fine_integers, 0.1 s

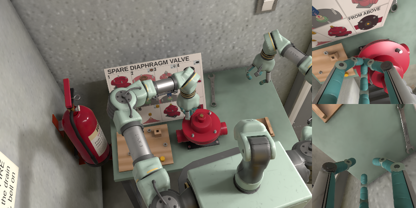R 581 -381 109, 5 10 -99, 98 18 7, 47, tips 0 -31 147, 27 16 146, -27 16 147. L 486 -6 140, 0 0 -100, 8 -100 0, 3, tips 0 8 145, 9 -5 145, -9 -5 145. Camera -220 238 1307, 57 -9 -82, -29 -95 -10
58113,-38094,10937,-19862,-23880,-1718,4705,0,-3109,14664,2732,1623,14631,-2734,1607,14664,48603,-593,13962,31378,1326,-52,290,0,767,14503,931,-522,14527,-873,-489,14524

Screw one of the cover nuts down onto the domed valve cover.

58112,-38107,10931,-19863,-23880,-1716,4717,0,-3052,14602,2746,1626,14626,-2742,1671,14657,48681,-608,13617,31374,1329,-46,0,0,563,14400,531,-321,14326,-471,-287,14320
